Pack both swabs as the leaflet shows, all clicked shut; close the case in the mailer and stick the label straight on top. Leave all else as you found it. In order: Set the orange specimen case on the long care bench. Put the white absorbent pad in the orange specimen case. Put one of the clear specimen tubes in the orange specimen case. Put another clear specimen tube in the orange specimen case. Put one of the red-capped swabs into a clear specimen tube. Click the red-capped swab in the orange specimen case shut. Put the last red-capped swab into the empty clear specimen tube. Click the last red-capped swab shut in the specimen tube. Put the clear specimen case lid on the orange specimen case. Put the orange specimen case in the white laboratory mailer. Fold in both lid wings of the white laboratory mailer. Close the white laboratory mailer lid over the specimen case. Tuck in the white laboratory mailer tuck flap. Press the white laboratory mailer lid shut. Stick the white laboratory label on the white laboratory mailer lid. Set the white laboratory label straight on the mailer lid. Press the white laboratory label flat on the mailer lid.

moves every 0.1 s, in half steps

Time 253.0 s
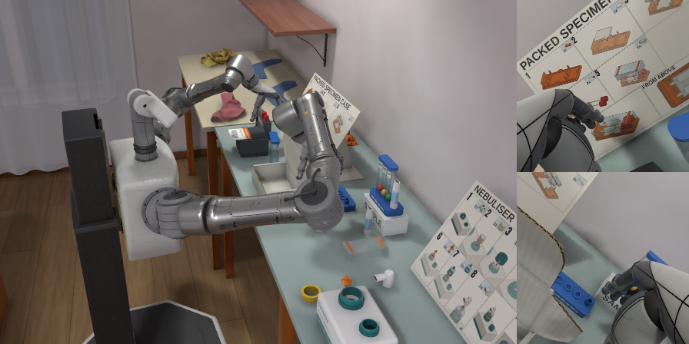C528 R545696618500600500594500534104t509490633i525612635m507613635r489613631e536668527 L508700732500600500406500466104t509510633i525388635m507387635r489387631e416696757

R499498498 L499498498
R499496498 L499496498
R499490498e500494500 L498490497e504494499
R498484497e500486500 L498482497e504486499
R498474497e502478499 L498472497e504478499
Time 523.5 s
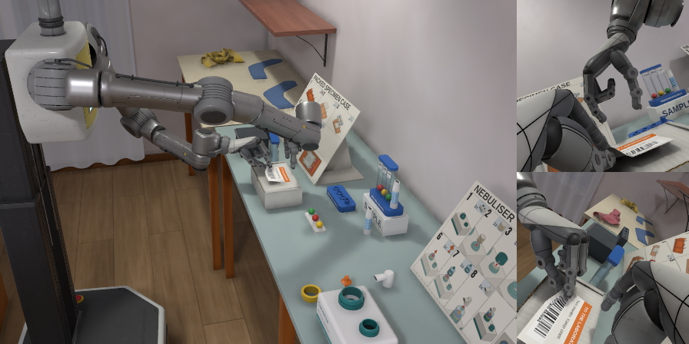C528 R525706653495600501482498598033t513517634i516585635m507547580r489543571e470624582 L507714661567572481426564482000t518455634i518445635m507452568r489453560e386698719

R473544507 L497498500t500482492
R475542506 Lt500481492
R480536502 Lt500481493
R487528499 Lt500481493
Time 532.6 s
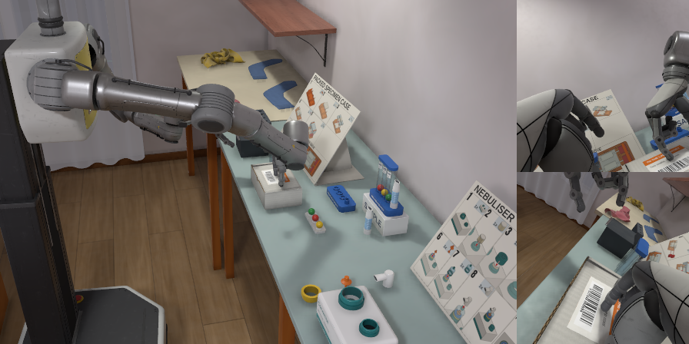C528 R516716644494600501482498598033t513517634i516585636m507547580r489543571e471625569 L483694676567572481426564482039t512487634i516411635m507453581r489456571e368692740

R502502499
R504492499
R514488502
R529486506
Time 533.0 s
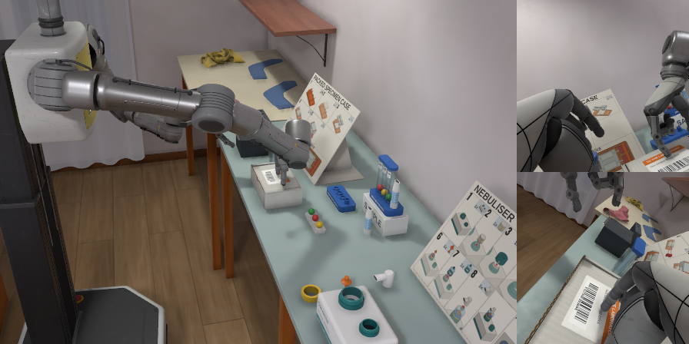C528 R519715645495600501482498598033t513517634i516585636m507547580r489543571e471625570 L484694676567572481425564482039t512487634i516411635m507453581r489456571e368692740

R529494506
R518506504
R506514501
R499512498
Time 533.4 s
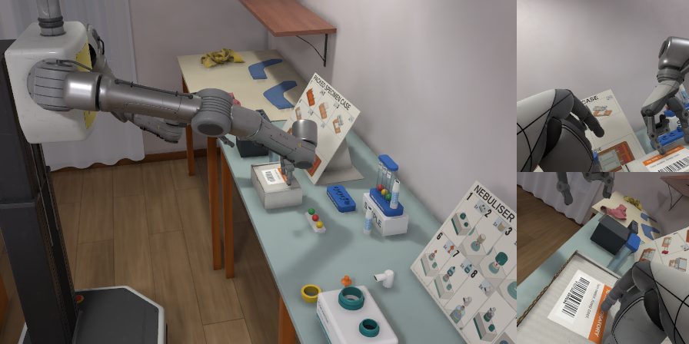C528 R523716646494600501482498598033t513517634i516585636m507547580r489543571e470630576 L483694676567572481426564482039t512487634i516411635m507453581r489456571e368692740

R498500497
R498488497
R499464498
R503436500
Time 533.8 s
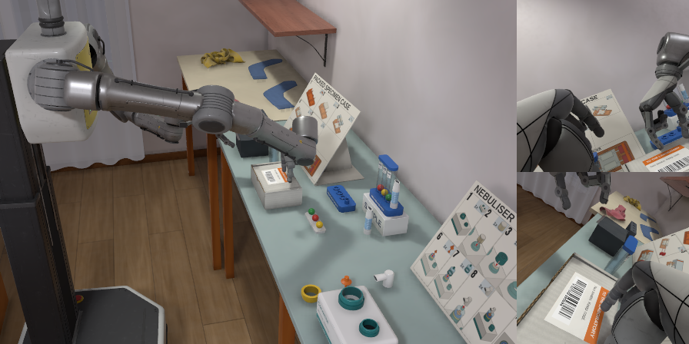C528 R523712646495600501482498598033t513517634i516585636m507547580r489543571e470628575 L484694676567572481425564482039t512487634i516411635m507453581r489456571e368692740

R504418502
R508408504
R509416506e503450510
R508432504
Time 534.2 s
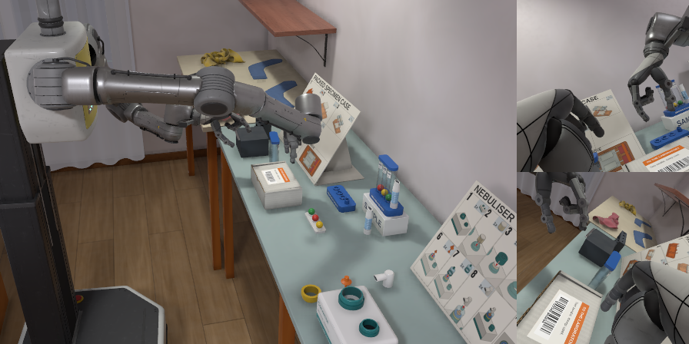C528 R525694647495600501482498598033t513517634i516585636m507547580r489543571e472615573 L483694676567572481426564482039t512487634i516411635m507453581r489456571e368692740

R502458503
R500480500
hold
hold
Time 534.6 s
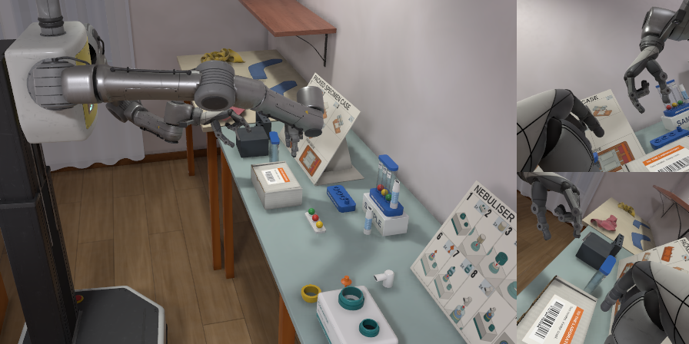C528 R526691648495600501482498598033t513517634i516585636m507547580r489543571e472612574 L483694676567572481426564482039t512487634i516411635m507453581r489456571e368692740

hold
R496498498
hold
L496498498
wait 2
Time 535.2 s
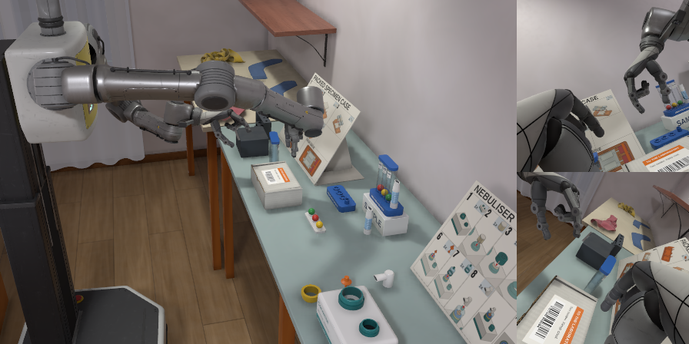C528 R526691648495600501482498598033t513517634i516585636m507547580r489543571e472612574 L483694676567572481426564482039t512487634i516411635m507453581r489456571e368692740

hold
hold
hold
hold
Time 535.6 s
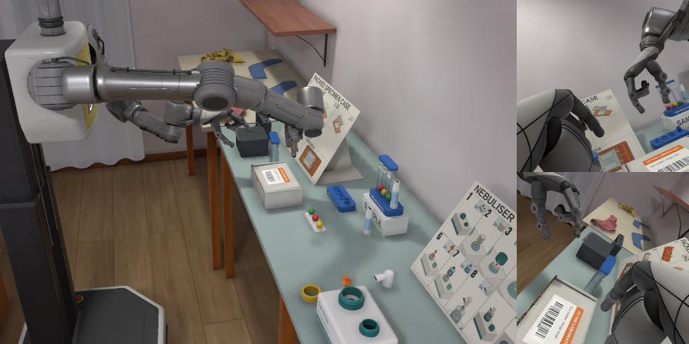C528 R526691648495600501482498598033t513517634i516585636m507547580r489543571e472612574 L483694676567572481426564482039t512487634i516411635m507453581r489456571e368692740

hold
hold
hold
hold
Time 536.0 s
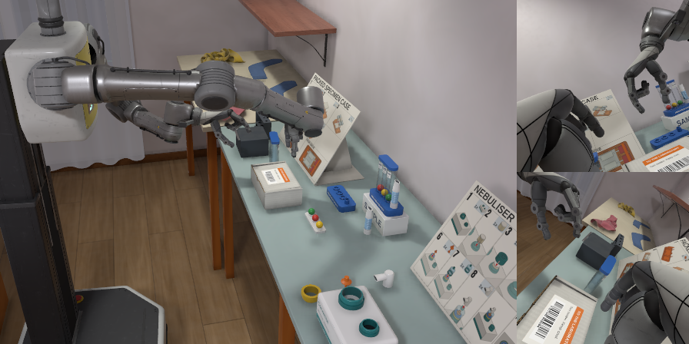C528 R526691648495600501482498598033t513517634i516585636m507547580r489543571e472612574 L483694676567572481426564482039t512487634i516411635m507453581r489456571e368692740

done
